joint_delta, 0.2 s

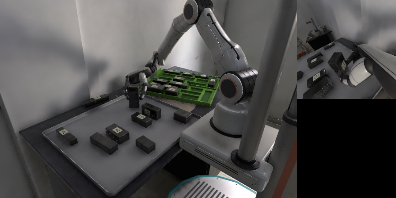R joints 17 43 95 32 90 -101, 568 77 64, -52 56 -65, 74 67 -1, 30, tips 21 30 176, 21 100 178, 9 61 96, -14 57 86, -30 57 77. Torso joints 427. Camera -193 732 573, 62 -63 -46, -71 -70 0

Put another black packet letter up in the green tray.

R521444527475475560485t503526494i504474493m500500496r500501496l500501497
